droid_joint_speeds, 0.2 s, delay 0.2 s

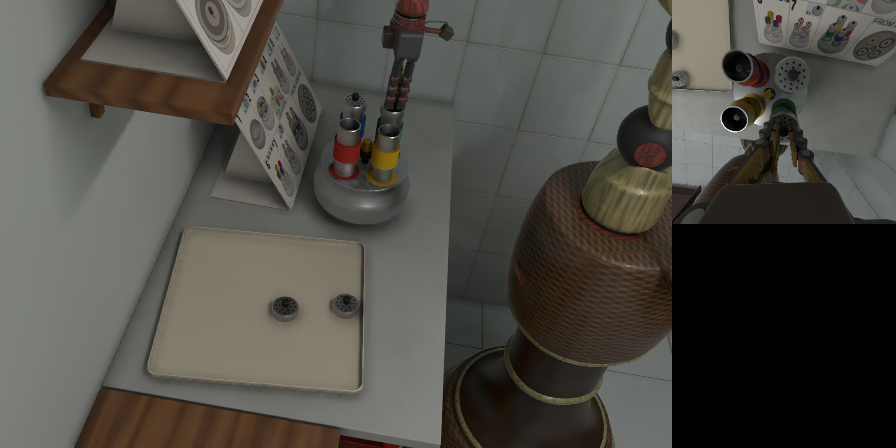R joints 31 0 30 94 0 55 -26, 478 -265 276, 1 -1 -100, -8 -100 0, 13. Torso joints 251. Camera 883 1023 1168, -17 -70 -69, -98 15 9

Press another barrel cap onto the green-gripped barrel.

[-0.01, 0.04, 0.03, 0.00, 0.00, -0.07, 0.01, 1.00, -0.001]
